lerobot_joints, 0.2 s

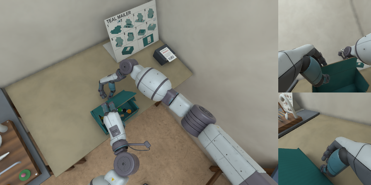R joints 61 24 -43 46 83 -71 -11, 806 -180 53, -46 41 -79, 85 45 -27, 14, tips 22 41 153, 30 76 154, 6 76 154. L joints 49 25 -68 115 -25 -64 87, 662 -126 246, 61 -36 -71, -77 -4 -64, 30, tips 22 -33 153, 30 -84 154, 6 -83 155. Torso joints 552. Base. Camera 487 8 950, 22 -37 -90, -62 -77 16
{"right_j1.pos": 61.4, "right_j2.pos": 24.0, "right_j3.pos": -42.6, "right_j4.pos": 46.1, "right_j5.pos": 82.6, "right_j6.pos": -70.8, "right_j7.pos": -10.7, "right_grip.pos": 12, "right_thumb_x.pos": 21.6, "right_thumb_y.pos": 40.8, "right_thumb_z.pos": 152.6, "right_index_x.pos": 29.8, "right_index_y.pos": 75.5, "right_index_z.pos": 154.3, "right_middle_x.pos": 6.1, "right_middle_y.pos": 75.6, "right_middle_z.pos": 154.1, "left_j1.pos": 49.4, "left_j2.pos": 25.0, "left_j3.pos": -68.4, "left_j4.pos": 115.0, "left_j5.pos": -25.2, "left_j6.pos": -64.1, "left_j7.pos": 87.5, "left_grip.pos": 26, "left_thumb_x.pos": 21.5, "left_thumb_y.pos": -32.7, "left_thumb_z.pos": 152.9, "left_index_x.pos": 29.7, "left_index_y.pos": -83.6, "left_index_z.pos": 154.4, "left_middle_x.pos": 5.8, "left_middle_y.pos": -83.4, "left_middle_z.pos": 154.5, "t1.pos": 552.5, "forward.pos": 0.0, "left.pos": 0.0, "turn_left.pos": 0.0}

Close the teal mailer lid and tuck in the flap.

{"right_j1.pos": 61.4, "right_j2.pos": 24.1, "right_j3.pos": -42.6, "right_j4.pos": 46.1, "right_j5.pos": 82.6, "right_j6.pos": -70.8, "right_j7.pos": -10.7, "right_grip.pos": 12, "right_thumb_x.pos": 21.7, "right_thumb_y.pos": 40.6, "right_thumb_z.pos": 152.7, "right_index_x.pos": 29.8, "right_index_y.pos": 75.6, "right_index_z.pos": 154.3, "right_middle_x.pos": 6.1, "right_middle_y.pos": 75.6, "right_middle_z.pos": 154.1, "left_j1.pos": 49.4, "left_j2.pos": 25.0, "left_j3.pos": -68.4, "left_j4.pos": 114.9, "left_j5.pos": -25.3, "left_j6.pos": -64.0, "left_j7.pos": 87.5, "left_grip.pos": 24, "left_thumb_x.pos": 21.6, "left_thumb_y.pos": -34.6, "left_thumb_z.pos": 152.9, "left_index_x.pos": 29.7, "left_index_y.pos": -82.1, "left_index_z.pos": 154.4, "left_middle_x.pos": 5.8, "left_middle_y.pos": -81.4, "left_middle_z.pos": 154.5, "t1.pos": 552.5, "forward.pos": 0.1, "left.pos": 0.0, "turn_left.pos": 0.0}
